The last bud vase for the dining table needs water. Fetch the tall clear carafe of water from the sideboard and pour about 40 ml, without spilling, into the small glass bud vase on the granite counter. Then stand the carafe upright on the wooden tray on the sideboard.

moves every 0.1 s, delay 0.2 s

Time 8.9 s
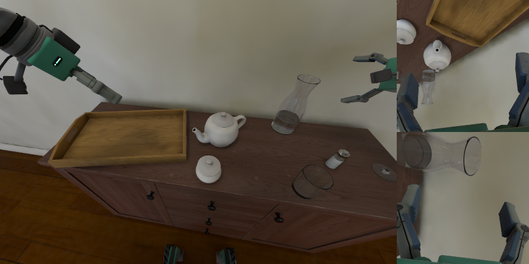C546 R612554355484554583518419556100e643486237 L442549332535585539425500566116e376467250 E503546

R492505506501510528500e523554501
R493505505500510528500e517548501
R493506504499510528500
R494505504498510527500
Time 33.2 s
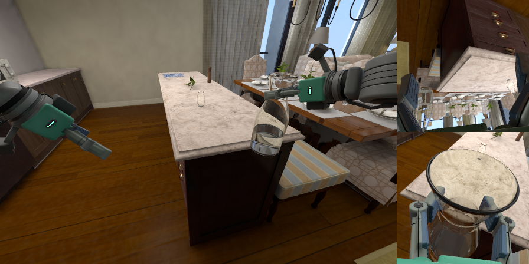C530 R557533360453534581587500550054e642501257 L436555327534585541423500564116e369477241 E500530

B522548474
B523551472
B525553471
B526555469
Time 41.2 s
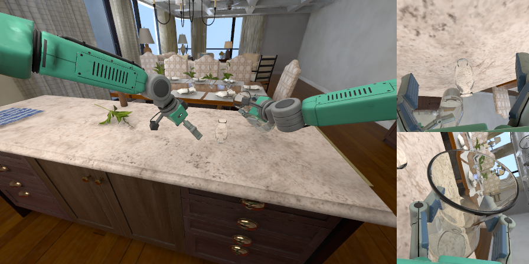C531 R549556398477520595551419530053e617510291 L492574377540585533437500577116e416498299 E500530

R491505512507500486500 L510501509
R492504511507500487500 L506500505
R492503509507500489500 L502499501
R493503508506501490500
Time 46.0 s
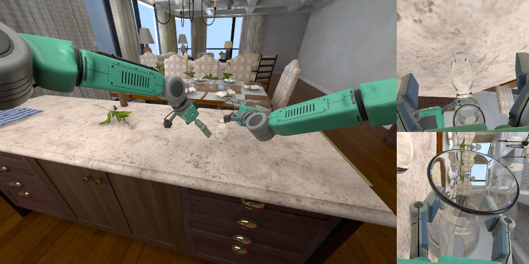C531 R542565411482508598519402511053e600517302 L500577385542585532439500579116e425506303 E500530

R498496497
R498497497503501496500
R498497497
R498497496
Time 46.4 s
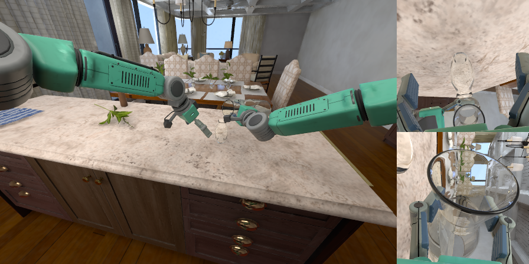C531 R542565411483508598519402511053e600517302 L500577385542585532439500579116e425506303 E500530

R498497496
R498498496502500496500
R497498496
R497498496503500496500
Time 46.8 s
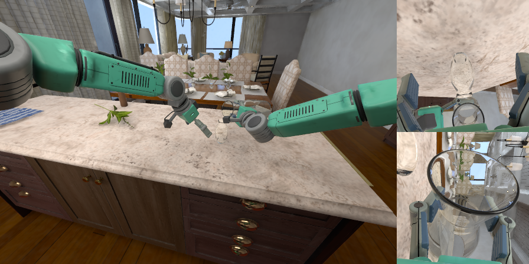C531 R542565411483507598518402510053e600517302 L500577385542585532439500579116e425506303 E500530

R497497496
hold
R498497497502500496500
hold
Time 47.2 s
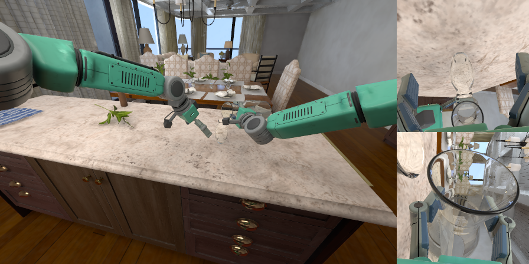C531 R541566410484506598517402509053e599517303 L500577385542585532439500579116e425506303 E500530

hold
hold
hold
hold
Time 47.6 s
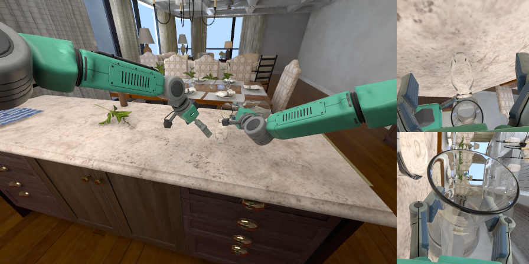C531 R541566409484506598516402509053e599517303 L500577385542585532439500579116e425506303 E500530

hold
R499495497
hold
hold
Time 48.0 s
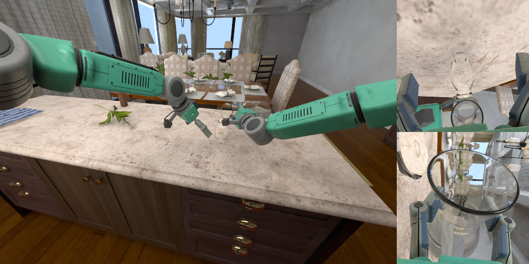C531 R541566409484506598516402509053e599517303 L500577385542585532439500579116e425506303 E500530

hold
R499496498
hold
hold
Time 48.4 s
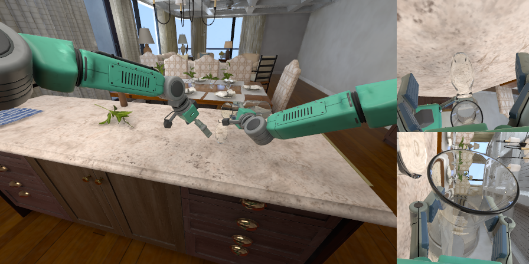C531 R541566409484506598516402509053e599517303 L500577385542585532439500579116e425506303 E500530

hold
hold
hold
hold
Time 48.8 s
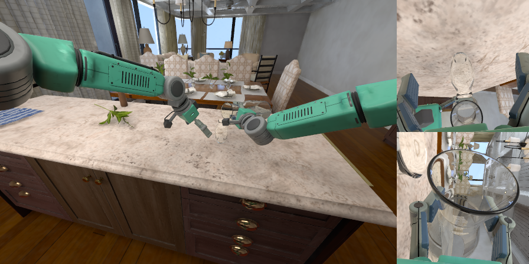C531 R541566409484506598516402509053e599517303 L500577385542585532439500579116e425506303 E500530

hold
hold
hold
hold
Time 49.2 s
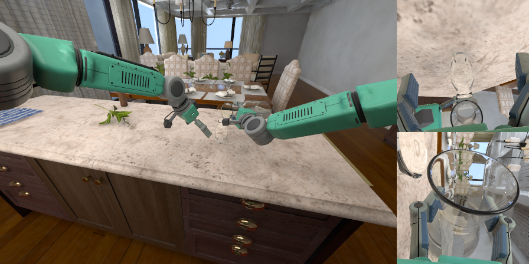C531 R541566409484506598516402509053e599517303 L500577385542585532439500579116e425506303 E500530

hold
hold
hold
hold
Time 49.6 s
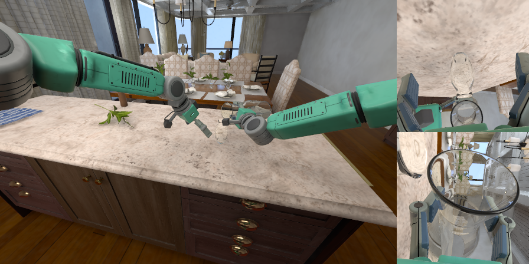C531 R541566409484506598516402509053e599517303 L500577385542585532439500579116e425506303 E500530

hold
hold
hold
hold
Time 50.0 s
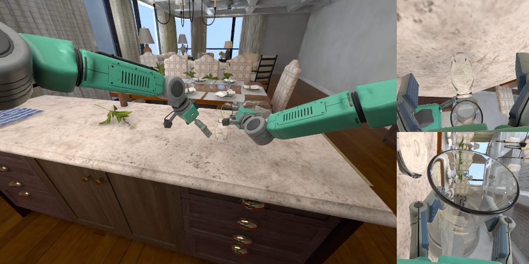C531 R541566409484506598516402509053e599517303 L500577385542585532439500579116e425506303 E500530

hold
hold
hold
hold
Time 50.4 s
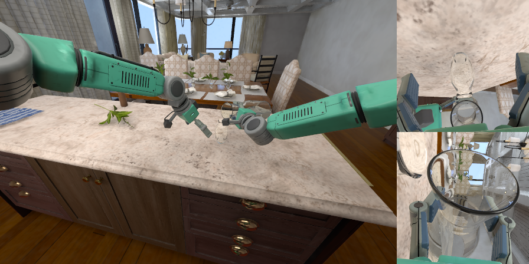C531 R541566409484506598516402509053e599517303 L500577385542585532439500579116e425506303 E500530

hold
hold
hold
hold
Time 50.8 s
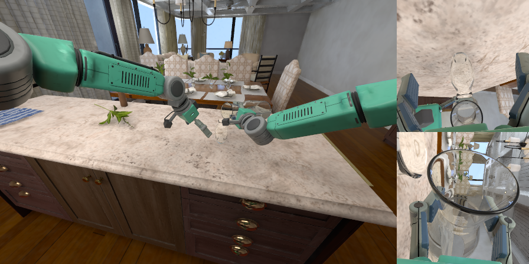C531 R541566409484506598516402509053e599517303 L500577385542585532439500579116e425506303 E500530

hold
hold
hold
hold
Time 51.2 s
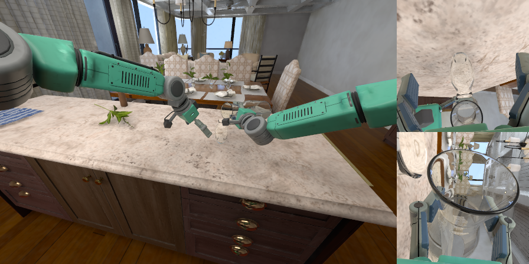C531 R541566409484506598516402509053e599517303 L500577385542585532439500579116e425506303 E500530

hold
hold
hold
hold
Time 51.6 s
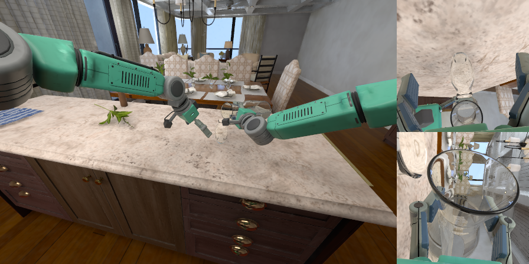C531 R541566409484506598516402509053e599517303 L500577385542585532439500579116e425506303 E500530

hold
hold
hold
hold
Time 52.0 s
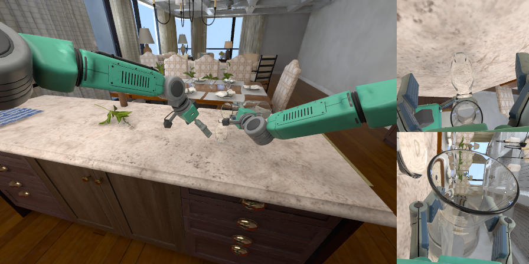C531 R541566409484506598516402509053e599517303 L500577385542585532439500579116e425506303 E500530

hold
hold
hold
hold
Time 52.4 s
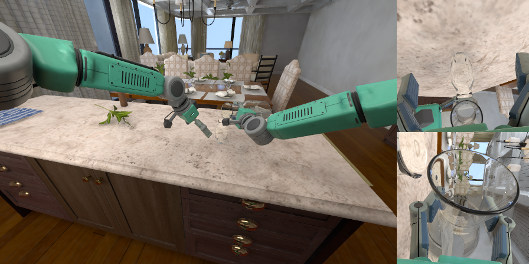C531 R541566409484506598516402509053e599517303 L500577385542585532439500579116e425506303 E500530

hold
hold
hold
hold
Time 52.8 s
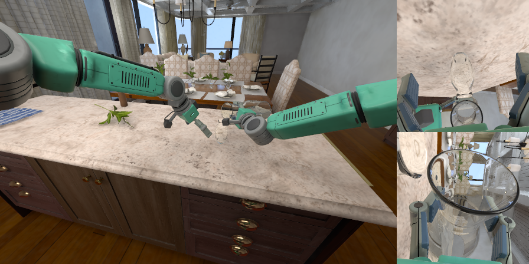C531 R541566409484506598516402509053e599517303 L500577385542585532439500579116e425506303 E500530

hold
hold
hold
hold
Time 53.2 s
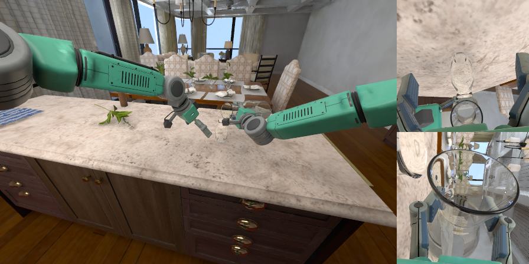C531 R541566409484506598516402509053e599517303 L500577385542585532439500579116e425506303 E500530

hold
hold
hold
hold
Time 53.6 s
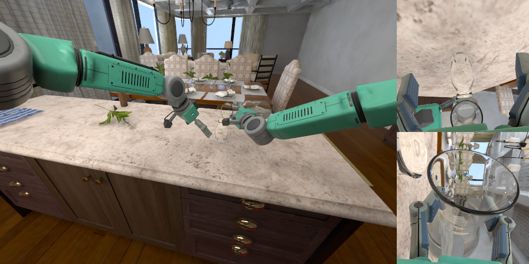C531 R541566409484506598516402509053e599517303 L500577385542585532439500579116e425506303 E500530

hold
hold
hold
hold
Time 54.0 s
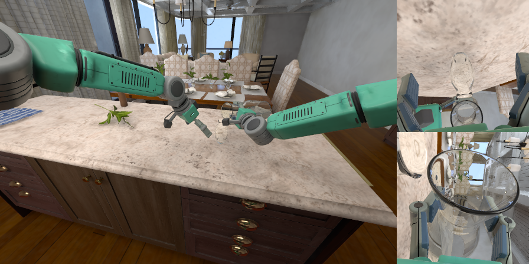C531 R541566409484506598516402509053e599517303 L500577385542585532439500579116e425506303 E500530

hold
hold
hold
hold
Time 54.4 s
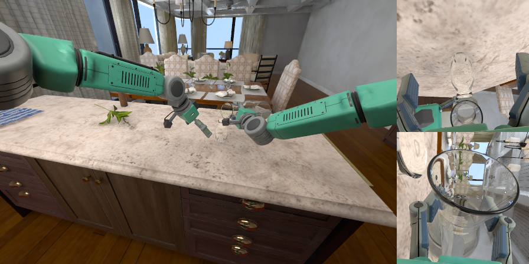C531 R541566409484506598516402509053e599517303 L500577385542585532439500579116e425506303 E500530

hold
hold
hold
hold
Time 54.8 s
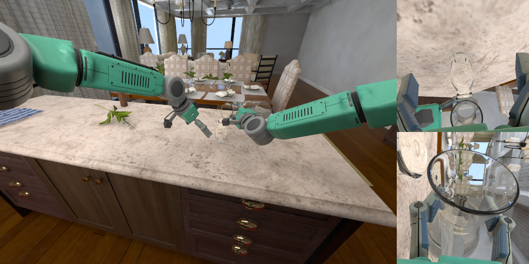C531 R541566409484506598516402509053e599517303 L500577385542585532439500579116e425506303 E500530

hold
R499496498
R499497498
hold
